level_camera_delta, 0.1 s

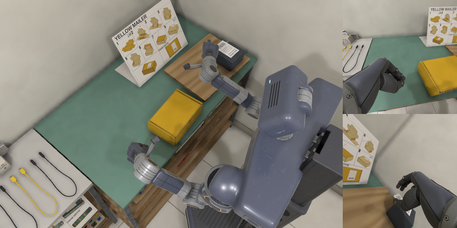R 178 1092 1057, 11 77 63, 5 -64 77, 30, tips 15 24 125, 24 69 126, 6 69 125, -10 40 66, -21 39 60. L -108 1113 527, 33 82 46, 86 -6 -50, 0, tips 14 -39 123, 22 -48 125, 4 -49 124, -12 -51 122, -27 -53 109. Base. Camera 2039, 0 85 53, 100 0 0

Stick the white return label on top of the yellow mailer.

R512512522516524495501t500500500i500500499m500500500r500500500l500500500 L500500500500500500500t501496499i500498500m500500500r500500500l500499500 B500500500
